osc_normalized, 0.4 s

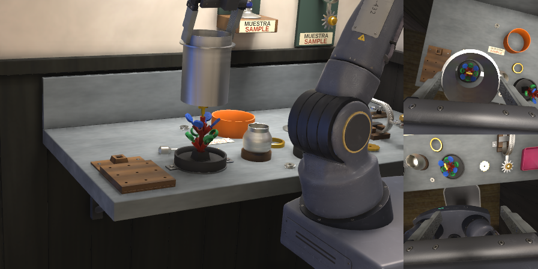R 307 -133 327, 0 0 -100, 0 -100 0, 110. L 427 243 287, 34 5 -94, 14 -99 0, 100. Base. Camera -792 911 499, 84 -46 -29, -46 -88 6

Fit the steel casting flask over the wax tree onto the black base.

[0.000, 0.001, 0.000, 0.000, 0.000, 0.000, -1.00, 0.003, 0.003, -0.322, 0.000, 0.000, 0.000, -0.64, 0.000, 0.000, 0.000]
